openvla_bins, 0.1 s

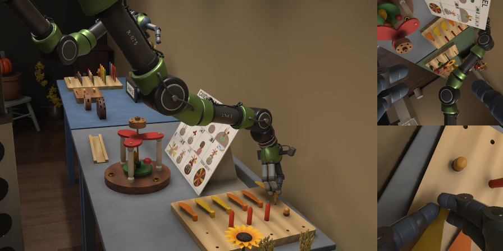R 275 204 1346, 12 99 -12, -60 -3 -80, 2, tips 0 -10 144, 12 6 144, -12 12 147. L -152 -296 1606, 33 82 -47, 85 -47 -22, 70, tips 0 44 145, 12 -43 146, -12 -43 146. Base. Camera 685, 3 -95 -32

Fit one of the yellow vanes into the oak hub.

118 123 126 129 117 124 0 128 128 128 128 128 128 128 128 128 128 128 128 128 128 128 142 128 128 128 128 128 128 128 128 128 128 128 128
